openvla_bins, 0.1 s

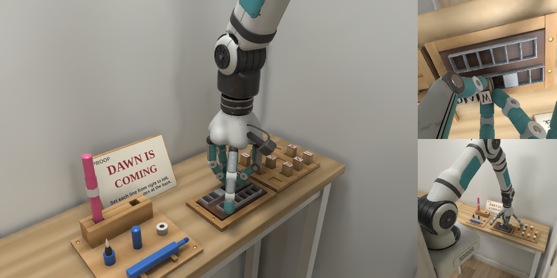R 48 77 677, -2 88 47, -91 -21 36, 13, tips 0 -15 146, 109 -35 131, 6 11 148, -10 13 147, -112 -36 130. Base. Camera 420, 1 -89 -45

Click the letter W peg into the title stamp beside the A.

128 130 129 128 128 128 0 128 128 128 128 128 128 128 128 128 128 128 128 128 128 128 128 128 128
